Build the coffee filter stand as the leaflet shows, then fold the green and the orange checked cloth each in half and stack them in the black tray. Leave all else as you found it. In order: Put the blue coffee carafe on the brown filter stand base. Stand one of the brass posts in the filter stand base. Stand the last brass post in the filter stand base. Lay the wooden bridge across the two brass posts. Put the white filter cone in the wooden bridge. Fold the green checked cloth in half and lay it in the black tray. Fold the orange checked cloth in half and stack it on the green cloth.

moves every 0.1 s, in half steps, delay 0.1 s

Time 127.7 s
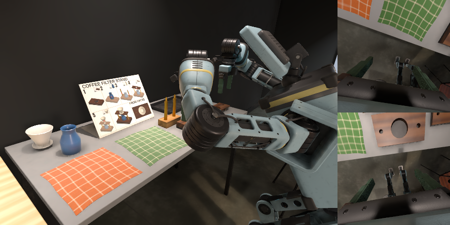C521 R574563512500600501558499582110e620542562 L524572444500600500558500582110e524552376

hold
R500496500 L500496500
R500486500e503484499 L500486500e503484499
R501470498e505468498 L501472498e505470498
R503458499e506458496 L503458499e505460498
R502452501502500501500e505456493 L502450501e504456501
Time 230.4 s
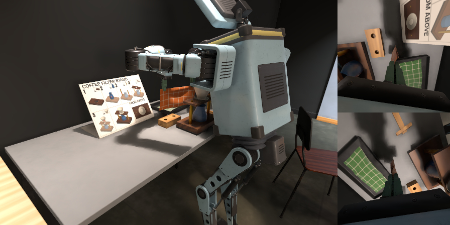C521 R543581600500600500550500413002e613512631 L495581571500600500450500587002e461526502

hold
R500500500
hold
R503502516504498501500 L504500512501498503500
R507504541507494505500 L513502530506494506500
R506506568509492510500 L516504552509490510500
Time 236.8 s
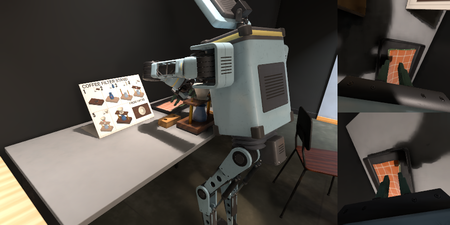C521 R546611643461587531567550445024e637533637 L511612597461587531433450555024e479544529

R504462495500500500540e508472501 L504460495500500500540
R506438494499500502540e515466501 L506438494500500500540
R509426493500500500534 L509426493500500500534
R509416493500500500500 L511416493
R509410493 L509410493
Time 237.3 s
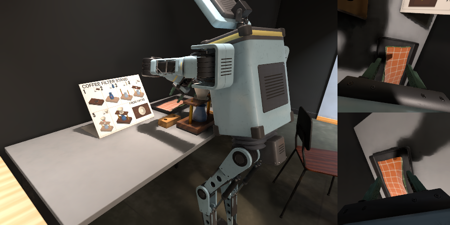C521 R548599641461587531567550445074e641526637 L512600596461587531433450555074e477538529

R509416493 L510418491
R509424493e517460495 L509424493
R506442494e510468495 L508442496
R503460497e510478497 L505458498
R503480499 L503480499
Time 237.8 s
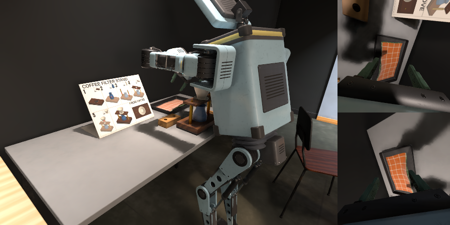C521 R550578639461586531567550445080e646516636 L515578594461586532433450555080e477527529

L500494500
hold
R498500499
hold
hold
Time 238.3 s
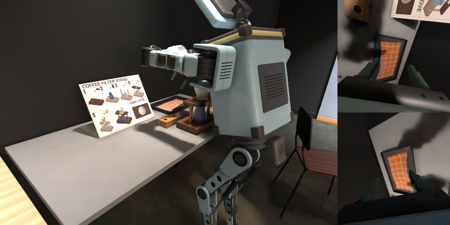C521 R550575639461587531567550445080e646514636 L515576594461586531433450555080e477525529

hold
hold
hold
hold
hold
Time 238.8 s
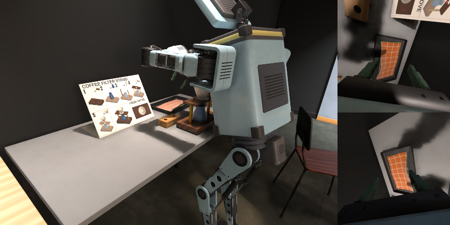C521 R550575639461587531567550445080e646514636 L515576594461586531433450555080e477525529

done
